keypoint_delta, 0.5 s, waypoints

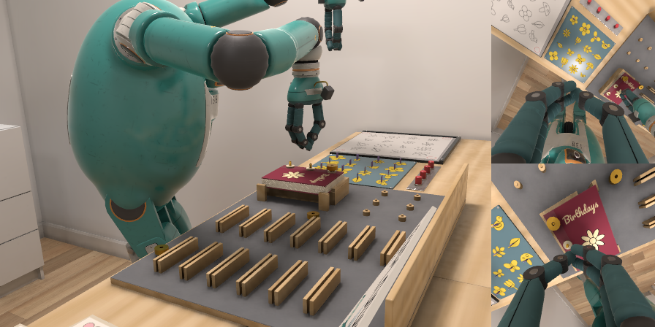R 127 243 1055, 0 100 -1, -83 0 -56, 0, tips 0 -5 145, 12 5 147, -12 5 146. L 229 38 1281, 0 100 0, 1 0 -100, 0, tips 0 5 144, 12 -4 147, -12 -4 147. Base. Camera 375, -1 26 97, 100 5 0

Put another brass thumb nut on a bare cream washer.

R499495481527501492472501507t500482500i500516500m500517500 L500500500t500499499i500503499m500503499
